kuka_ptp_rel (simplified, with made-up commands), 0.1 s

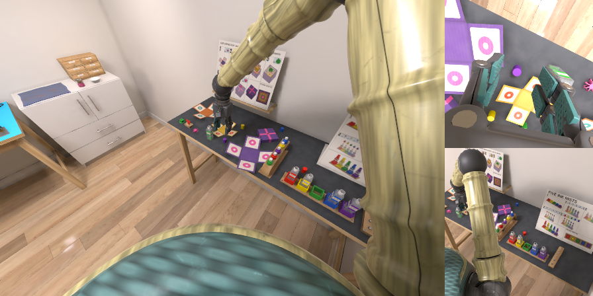R joints 136 -11 30 92 -18 -46 62, 725 141 130, 0 0 -100, 33 94 0, 54. Torso joints 594. Camera 129 16 623, 67 14 -73, 21 -98 0

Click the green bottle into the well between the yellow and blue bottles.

PTP_REL {A1 -1.50, A2 -1.71, A3 0.23, A4 -3.59, A5 0.28, A6 -1.74, A7 -0.43}
